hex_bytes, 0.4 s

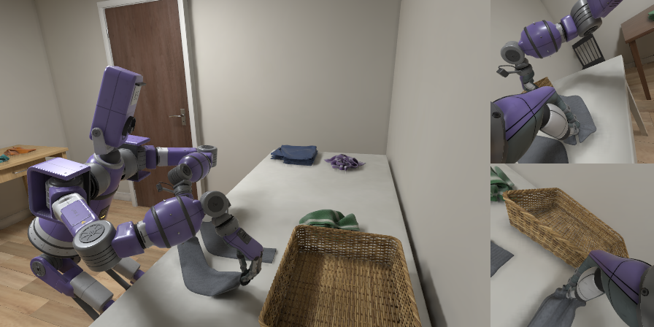R -20 536 701, -11 99 4, 93 12 -35, 0, tips 14 41 125, 21 50 125, 4 51 127, -13 47 122. L -234 535 917, 6 98 -16, -30 17 94, 0, tips 15 -42 124, 21 -49 125, 5 -50 127, -12 -47 122. Base. Camera 1393, -1 30 95, 100 5 0

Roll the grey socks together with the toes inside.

800800800800800800FFF800800800800800800800800800800800800800800800800800800FFF80080080080080080080080080080080080082BB1D800
